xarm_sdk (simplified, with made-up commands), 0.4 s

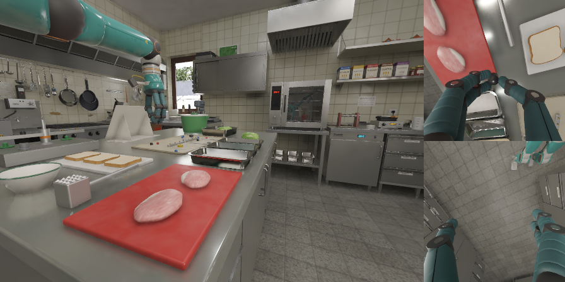R 385 -457 444, 0 0 -100, 0 100 0, 126, tips 0 -75 146, 12 74 147, -12 74 147. L 469 641 199, 0 -6 -100, -6 100 -6, 11, tips 0 15 146, 12 -14 147, -12 -12 147. Base. Head 45 10. Camera 173 65 227, 70 70 -17, 71 -71 0
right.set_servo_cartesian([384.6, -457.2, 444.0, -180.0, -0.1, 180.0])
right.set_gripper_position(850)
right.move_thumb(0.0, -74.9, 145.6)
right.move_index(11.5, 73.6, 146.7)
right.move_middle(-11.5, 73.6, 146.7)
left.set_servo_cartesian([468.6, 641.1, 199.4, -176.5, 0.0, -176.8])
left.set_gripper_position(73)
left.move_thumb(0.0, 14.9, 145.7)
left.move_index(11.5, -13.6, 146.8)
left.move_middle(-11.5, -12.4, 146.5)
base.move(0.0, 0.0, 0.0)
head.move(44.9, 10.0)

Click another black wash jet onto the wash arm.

right.set_servo_cartesian([385.2, -456.1, 444.2, -179.9, -0.2, 180.0])
left.set_servo_cartesian([469.0, 641.9, 198.5, -176.4, 0.0, -176.8])
left.set_gripper_position(0)
left.move_thumb(0.0, 8.6, 143.0)
left.move_index(11.5, -8.2, 144.9)
left.move_middle(-11.5, -8.3, 145.2)
base.move(-21.3, 47.7, -0.5)
